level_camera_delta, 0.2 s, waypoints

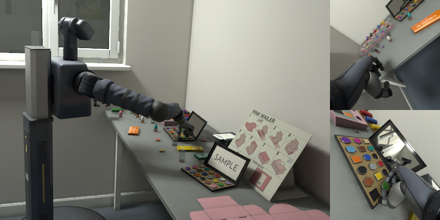R 147 651 1949, 2 100 3, 71 -4 71, 13, tips 17 26 106, 18 65 108, 7 43 70, -10 40 63, -21 39 56. L -362 579 2271, 2 100 4, -97 3 -25, 22, tips 16 -21 106, 17 -72 108, 6 -43 74, -9 -40 66, -21 -39 59. Base. Camera 659, 2 24 97, 100 -6 0

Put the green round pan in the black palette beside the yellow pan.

R501499499500500500498t500500499i501499499m500500501r500500500l500500501 L500500500t500500500i500500500m500500500r500500500l499500499 B500500500
